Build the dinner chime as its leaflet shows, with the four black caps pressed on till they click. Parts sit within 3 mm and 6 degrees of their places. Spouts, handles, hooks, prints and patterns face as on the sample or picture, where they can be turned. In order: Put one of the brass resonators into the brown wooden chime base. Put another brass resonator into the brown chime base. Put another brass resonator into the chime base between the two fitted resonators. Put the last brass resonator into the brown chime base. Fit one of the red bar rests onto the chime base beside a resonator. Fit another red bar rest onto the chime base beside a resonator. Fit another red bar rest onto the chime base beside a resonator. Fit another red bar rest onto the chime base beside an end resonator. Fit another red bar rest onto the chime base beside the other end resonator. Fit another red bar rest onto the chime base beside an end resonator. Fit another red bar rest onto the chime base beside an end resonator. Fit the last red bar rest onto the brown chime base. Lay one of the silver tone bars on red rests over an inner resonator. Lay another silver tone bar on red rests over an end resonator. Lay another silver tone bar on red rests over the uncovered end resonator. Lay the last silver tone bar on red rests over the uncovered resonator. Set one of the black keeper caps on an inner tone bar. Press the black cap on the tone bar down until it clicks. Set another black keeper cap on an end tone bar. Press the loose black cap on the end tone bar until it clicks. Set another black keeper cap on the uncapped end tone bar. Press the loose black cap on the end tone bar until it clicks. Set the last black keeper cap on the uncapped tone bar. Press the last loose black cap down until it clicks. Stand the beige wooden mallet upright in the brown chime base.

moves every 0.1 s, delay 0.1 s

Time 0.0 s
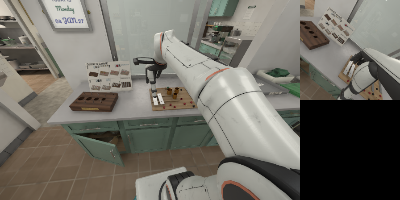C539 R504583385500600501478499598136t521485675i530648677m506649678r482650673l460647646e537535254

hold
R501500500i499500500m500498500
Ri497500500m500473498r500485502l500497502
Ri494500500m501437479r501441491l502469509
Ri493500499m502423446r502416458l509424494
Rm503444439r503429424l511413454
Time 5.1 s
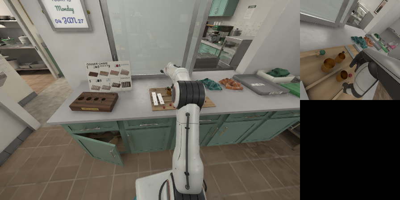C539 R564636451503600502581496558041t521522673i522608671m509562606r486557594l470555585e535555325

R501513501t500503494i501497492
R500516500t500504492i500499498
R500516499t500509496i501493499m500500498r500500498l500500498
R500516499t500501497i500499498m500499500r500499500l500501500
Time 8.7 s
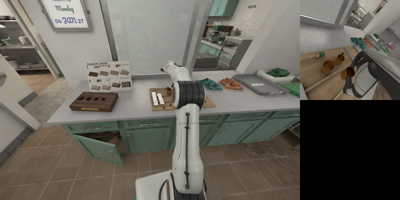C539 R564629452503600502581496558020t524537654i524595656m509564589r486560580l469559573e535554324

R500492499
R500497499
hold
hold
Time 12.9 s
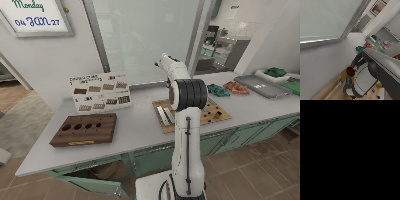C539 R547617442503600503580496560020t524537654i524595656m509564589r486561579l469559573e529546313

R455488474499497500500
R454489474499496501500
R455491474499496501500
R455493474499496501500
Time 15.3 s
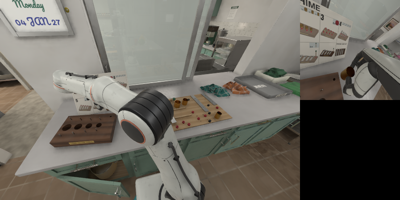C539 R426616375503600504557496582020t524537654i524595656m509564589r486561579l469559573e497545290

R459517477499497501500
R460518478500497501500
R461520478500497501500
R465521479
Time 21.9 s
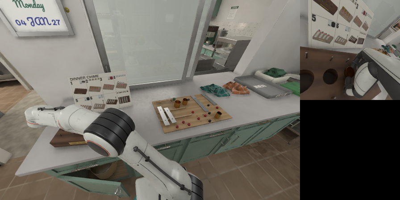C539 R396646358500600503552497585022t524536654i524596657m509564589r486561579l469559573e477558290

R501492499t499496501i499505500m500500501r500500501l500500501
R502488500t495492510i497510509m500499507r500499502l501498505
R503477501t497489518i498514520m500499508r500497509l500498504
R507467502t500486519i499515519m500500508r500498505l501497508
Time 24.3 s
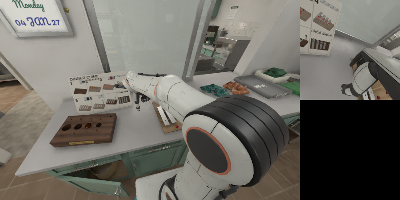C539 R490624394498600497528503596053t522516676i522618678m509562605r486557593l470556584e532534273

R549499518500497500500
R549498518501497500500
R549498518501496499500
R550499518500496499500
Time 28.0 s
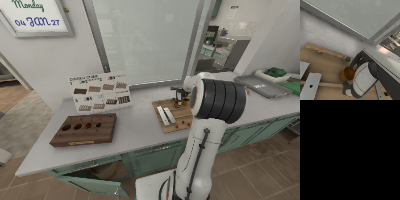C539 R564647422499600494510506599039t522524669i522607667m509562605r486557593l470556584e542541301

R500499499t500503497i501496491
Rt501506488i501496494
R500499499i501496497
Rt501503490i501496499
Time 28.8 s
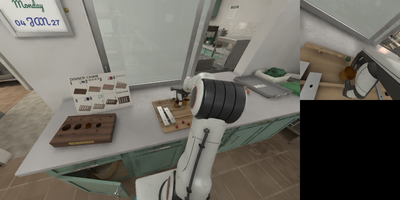C539 R564647422499600495510506599031t522529661i523600657m509562605r486557593l470556584e542541301

Rm500500495r500500496l501501496
Rt501507495i501493498m500500495r500500496l501501497
Rm500500496r499500496l501501497
Rt501507495m500500496r499501496l500501497
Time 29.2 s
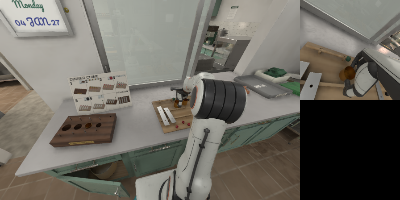C539 R564647422499600494510506599029t522530661i524599656m509562598r486557587l470557579e542541301

R500497499m500500496r500501496l500500497
R500495499m500500496r500501496l500501497
R500492499t501506499m500500496r500501496l500501497
R499489499
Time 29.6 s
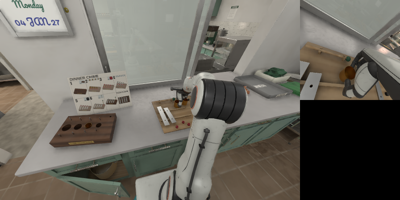C539 R564646422499600495510506599029t522530659i523599656m509562593r486558583l470558575e542541300

R493487497m500501497r499502498l500501498
R480484493
R468481489i501494498m500502498r499502499
R460478486500498499500
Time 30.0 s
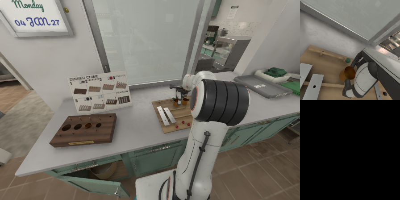C539 R558641420499600495510505599030t523530659i524599656m509563590r486560580l469560573e539538295

R456478485500496500500
R455478485499496500500
R455480485499496500500
R453480485499495501500
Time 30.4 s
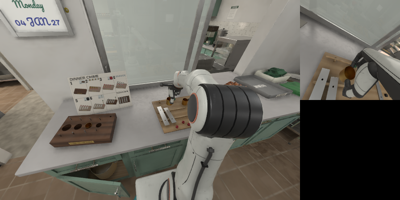C539 R539631414500600495505505600030t523530659i524599656m509564589r485560580l469560572e534536284

R454482484499495501500
R452483484500495501500
R452486484500495501500
R451487484499495501500
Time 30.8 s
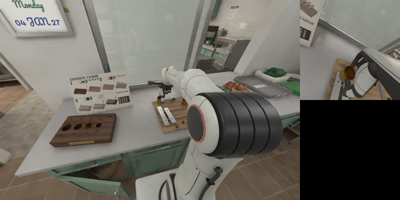C539 R518624408501600496498504600030t523530659i524599656m509564589r485560580l469560572e533535277

R452490484499495501500
R452492484499495501500
R451495484499495501500
R450497484500495501500
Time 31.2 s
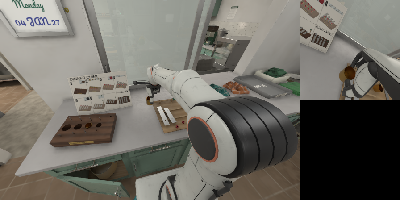C539 R497620401501600495491505599030t523530659i524599656m509564589r485560580l469560572e532534274

R451498483500495501500
R452498484499495501500
R451499484499495501500
R452500484499496501500
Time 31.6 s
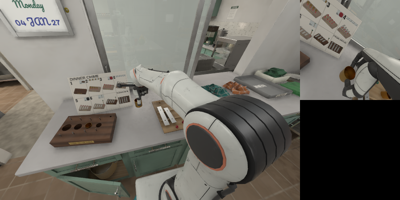C539 R475620394502600495484505599030t523530659i524599656m509564589r485560580l469560572e530535275

R451499483500496502500
R451499484500495502500
R452499484500495501500
R452499484500495501500
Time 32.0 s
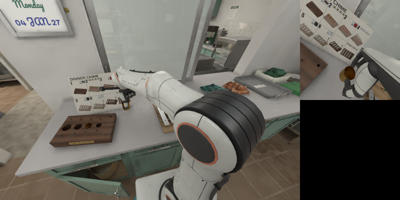C539 R453620386502600496477505597030t523530659i524599656m509564589r485560580l469560572e526535279

R451499483500495501500
R453499484499495501500
R453500484499495501500
R453500484500496501500
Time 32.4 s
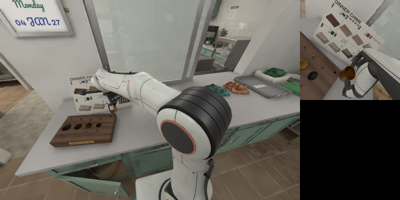C539 R431620379502600495470505595030t523530659i524599656m509564589r485560580l469560572e518537283

R451501484500496501500
R452502484500495502500
R454503485500495502500
R453503484500495501500
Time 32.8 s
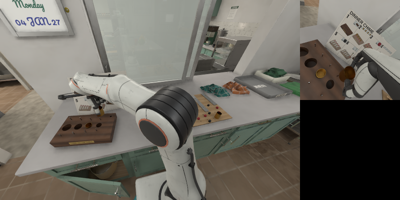C539 R409621372502600496464505593030t523530659i524599656m509564589r485560580l469560572e507541288

R453504484500495501500
R453505484500495501500
R454506485500496501500
R453507485500496502500
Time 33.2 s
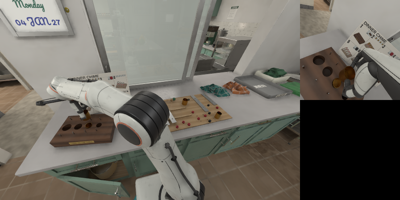C539 R388624365503600496457505590030t523530659i524599656m509564589r485560580l469560572e493548291

R453508484500496502500
R455509485500497501500
R459510486500498501500
R467512489
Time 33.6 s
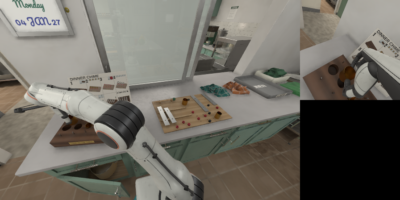C539 R367628358503600495453506588030t523530659i524599656m509564589r485560580l469560572e478559293

R479510493
R491507496
R499504499
hold
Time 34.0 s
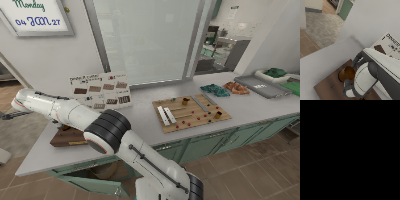C539 R359633356503600495452505588030t523530659i524599656m509564589r485560580l469560572e474563293

hold
R501497499501500501500
hold
hold
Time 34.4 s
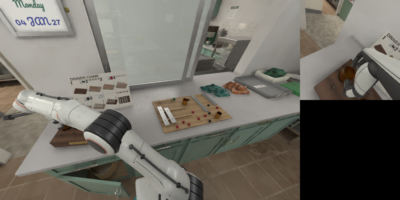C539 R359633356502600496452504588030t523530659i524599656m509564589r485560580l469560572e474563293

hold
hold
hold
hold
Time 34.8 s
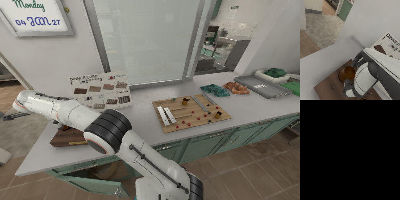C539 R359633356502600496452504588030t523530659i524599656m509564589r485560580l469560572e474563293

hold
R503498500
hold
hold
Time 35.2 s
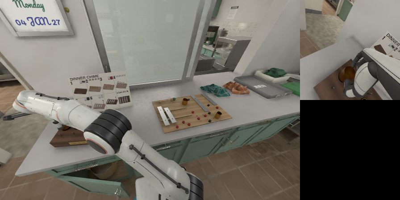C539 R359633356502600496452504588030t523530659i524599656m509564589r485560580l469560572e474562293

hold
hold
hold
hold
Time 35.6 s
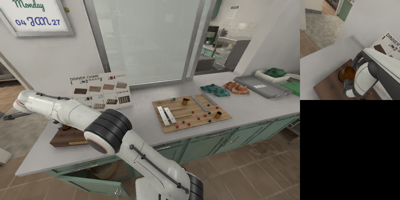C539 R359633356502600496452504588030t523530659i524599656m509564589r485560580l469560572e474562293

R502499499
R502500498500500502500
R502500498500500503500
R502500499501500503500
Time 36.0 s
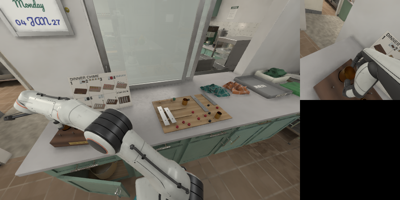C539 R359634356500600496452504588030t523530659i524599656m509564589r485560580l469560572e476561293

R501500499
R501500499
R501501500
R502502501
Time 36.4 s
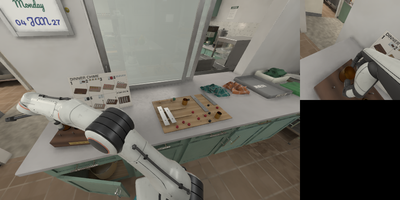C539 R359635356499600497452502588030t523530659i524599656m509564589r485560580l469560572e476560292

R502503501
R502503500
R502504499
R501503499
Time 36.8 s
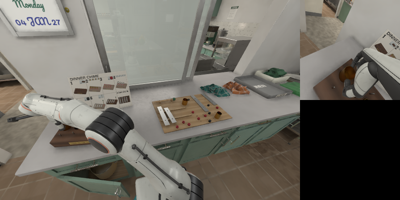C539 R359637356499600497452502588030t523530659i524599656m509564589r485560580l469560572e476560293

R501503499
R501503499
R502504499
R502503499
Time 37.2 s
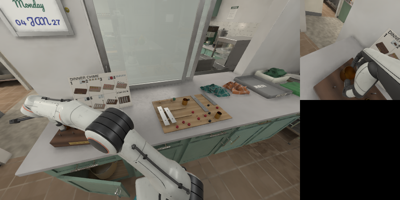C539 R359639356499600497452502588030t523530659i524599656m509564589r485560580l469560572e476561293

R501503499
R501503499
R501504499
R502504500
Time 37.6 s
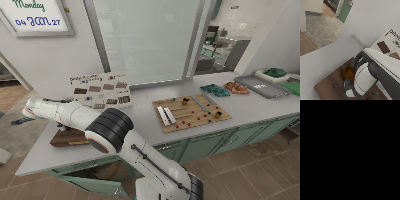C539 R359641356499600497452502588030t523530659i524599656m509564589r485560580l469560572e475561293

R502503500
R501503499
R501503499
R501503499
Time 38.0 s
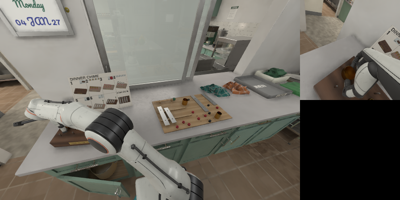C539 R359644356499600497452502588030t523530659i524599656m509564589r485560580l469560572e475561293

R501503499
R502504499
R502504499
R501498500
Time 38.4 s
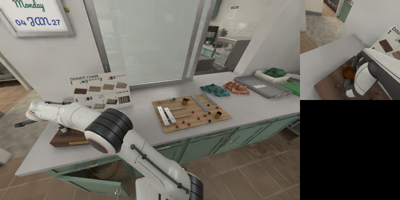C539 R359645356498600497452502588030t523530658i524599656m509564589r485560580l469560572e475562293

Ri501493497r500501499
hold
hold
hold
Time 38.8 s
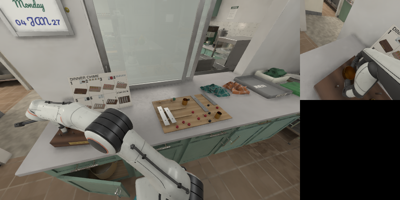C539 R359645356499600497452502588030t523529659i524598656m509564589r486561580l469560572e475562293

hold
Rt500504499i500497499
R502497499t500501500i500499500
R502496499t500499502i500501500
R501494499t499498504i500501500
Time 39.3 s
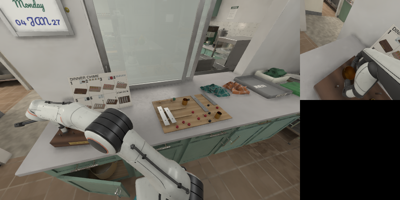C539 R360644356499600497452502588031t523529659i524599656m509564589r486561579l469560572e475561293

R501493499t501497505i499502501
R501492499t498497506i498506509m500499503r500499502l500499502
R501491500t499495511i498511520m500499508r500498506l501497504
R501487500t500493511i499511519m500499508r500498505l501497508
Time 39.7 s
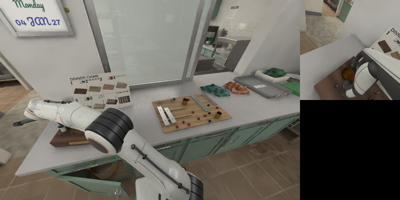C539 R359642356498600497452502588038t522525666i522604662m509563591r486560581l469559573e476561293

R504477500m500500509r500498508l501499505
R510468501t503497503i500503503m500500508r500500505l500499503
R524466504t503500501m500499507r500501505l500500502
R537471507t503499500r500500503l500500502
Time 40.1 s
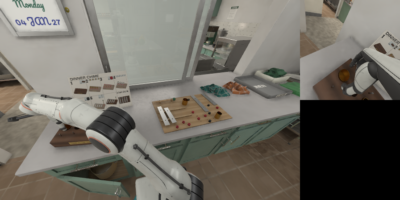C539 R362631357498600497452502588048t523519676i521614678m509562602r486558589l469556580e481556292

R547479510t498499500r500500503l501500502
R551489510t496499500m500500501r500499502l501500502
R553497510500501500500r500499502l501500502
R553499510l501500502
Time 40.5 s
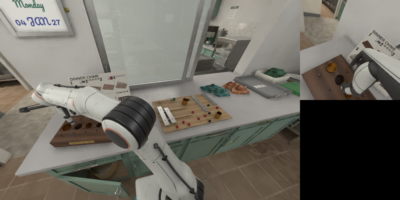C539 R383624361498600497452501588049t522518676i521614678m509562605r486558592l469556582e498545288

R553499511r500499501
R553499511l500499501
R553499511500501498500l500499501
R554499510
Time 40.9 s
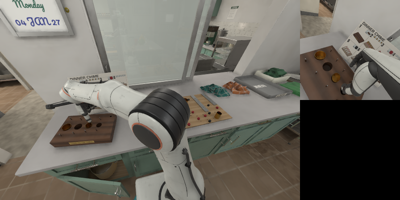C539 R406625366497600498453501588049t521518676i521614678m509562605r486557594l470556584e513538284

R552499510500501499500
R552499511
R554499511
R554499511500501499500
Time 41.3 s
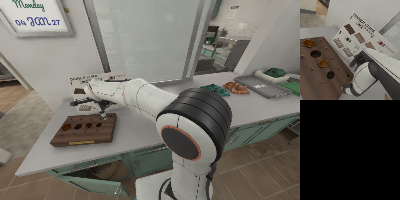C539 R428625371498600498454501589049t521518676i521614678m509562605r486557594l469555585e525535277

R554499511
R552499511
R553499512501501499500
R553499513
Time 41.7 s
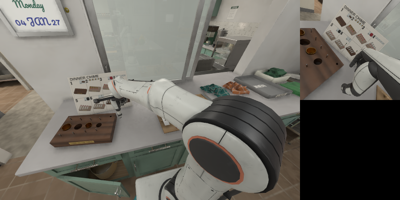C539 R451625376498600498454501589049t521518676i521614678m509562605r486557594l469555585e533534270

R553499514
R551499515
R551499516500501499500
R551500517
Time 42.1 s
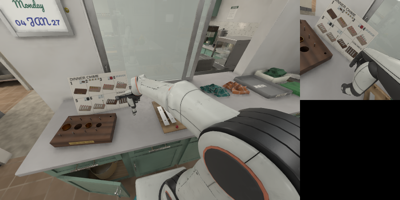C539 R474625383498600499455500589049t521518676i521614678m509562605r486557594l469555585e535534265

R551500518
R550500520
R549500520501501498500
R550500521
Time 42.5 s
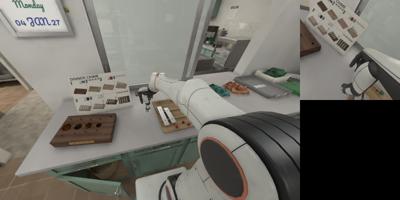C539 R497625392498600499456500590049t521518676i521614678m509562605r486557594l469555585e534534268

R549499521
R548500522500501499500
R549500522
R549500522501501499500
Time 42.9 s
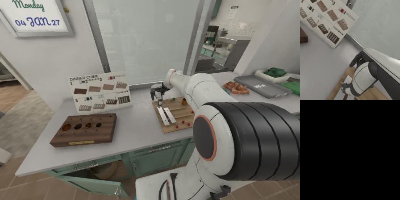C539 R518625401499600499457500590049t521518676i521614678m509562605r486557594l469555585e534535276

R549500521
R548500521
R550500522
R549500522501501499500
